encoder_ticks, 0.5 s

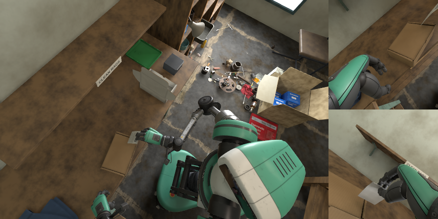R joints 29 46 -58 136 -32 -74 75, 473 -93 991, 70 1 -71, 71 0 70, 0, tips 15 39 123, 24 51 125, 6 51 125, -10 42 57, -22 41 52. L joints 52 61 -43 104 80 -70 6, 505 232 970, -17 -10 -98, -86 50 9, 34, tips 15 -22 124, 23 -71 125, 6 -71 126, -10 -40 66, -21 -39 60. Torso joints 279. Base. Camera 393 107 1965, -1 -39 -92, -95 -28 13
2383,2570,1384,3594,1682,1208,2901,0,15,39,123,24,51,125,6,51,125,-10,42,57,-22,41,52,2644,2743,1563,3230,2957,1251,2117,34,15,-22,124,23,-71,125,6,-71,126,-10,-40,66,-21,-39,60,279,0,0,2048

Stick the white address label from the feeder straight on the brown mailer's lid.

2413,2423,1325,3444,1518,1239,2933,0,15,44,122,23,49,124,6,49,124,-11,43,57,-21,41,52,2743,2533,1482,3048,2882,1207,1953,34,15,-22,124,23,-71,125,6,-72,125,-10,-40,66,-21,-39,59,279,0,0,2048
